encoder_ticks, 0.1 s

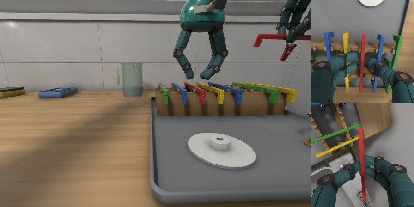R joints 103 89 -57 114 81 -86 66, 548 -311 1079, 53 -8 -84, 82 -22 53, 3, tips 0 -10 145, 12 10 146, -12 10 147. L joints 118 18 -64 60 90 -102 -20, 522 -97 992, 0 0 -100, -3 100 0, 18, tips 0 18 145, 12 -17 146, -12 -17 146. Torso joints 421. Base. Head 0 14. Camera 195 0 1003, 97 0 -25, 0 -100 0
3225,3062,1398,3349,2975,1073,2794,3,0,-10,145,12,10,146,-12,10,147,3389,2249,1322,2734,3071,893,1822,18,0,18,145,12,-17,146,-12,-17,146,421,0,0,2048,2048,2211

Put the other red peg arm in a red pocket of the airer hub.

3226,3062,1397,3349,2976,1072,2792,0,0,0,141,12,2,143,-12,2,144,3378,2232,1310,2687,3053,907,1786,18,0,18,145,12,-17,146,-12,-17,146,421,0,0,2048,2048,2211
